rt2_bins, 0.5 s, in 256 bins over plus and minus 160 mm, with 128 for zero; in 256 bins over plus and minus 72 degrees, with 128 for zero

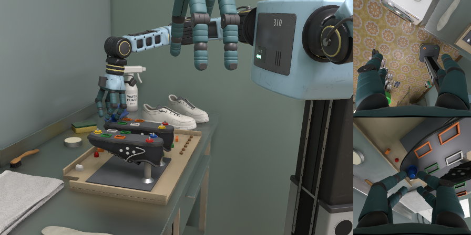R 518 -303 1080, 15 9 -98, -52 85 0, 20, tips 19 -18 131, 19 18 131, -19 18 131, -19 -18 131. L 430 388 1361, 0 0 -100, 0 -100 0, 112, tips 19 66 131, 19 -66 131, -19 -66 131, -19 66 131. Base. Camera 574 853 1413, -23 -93 -28, -97 23 3

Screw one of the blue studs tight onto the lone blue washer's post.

0 118 133 128 128 128 209 210 128 128 128 128 128 128 128 128 128 128 128 128 128 128 128 128 128 128 0 128 128 128 128 128 128 128 128 128 128 128 128 128 128 128
